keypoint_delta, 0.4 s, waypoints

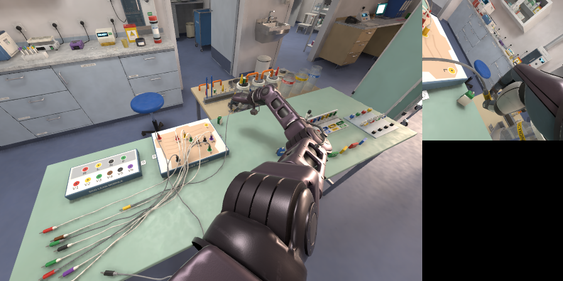R 110 461 627, -20 94 28, -78 -32 53, 0, tips 12 31 105, 13 50 105, 6 37 53, -8 36 47, -18 35 43. Base. Head -56 48. Camera 1447, 0 74 67, 100 0 0

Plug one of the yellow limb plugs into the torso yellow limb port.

R463502522444492464463496470t503523490i504478490m500500500r500500499l500501500 B500500500
